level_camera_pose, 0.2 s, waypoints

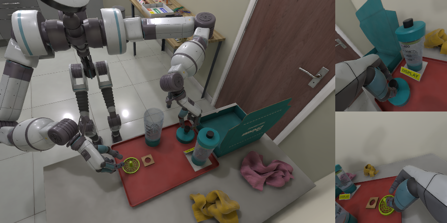R -136 746 371, 73 64 24, 32 -1 -95, 4, tips 22 40 152, 24 74 153, 9 54 90. L 175 737 574, -2 99 -17, -99 0 13, 12, tips 21 -34 153, 23 -78 155, 8 -55 79. Base. Camera 824, 7 74 67, 100 -9 0
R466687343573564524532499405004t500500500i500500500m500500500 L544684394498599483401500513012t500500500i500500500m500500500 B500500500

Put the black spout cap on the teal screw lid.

R466687343573564524532499405011t499495502i499506502m500500503 L543685393498598483401500513000t501484496i502515496
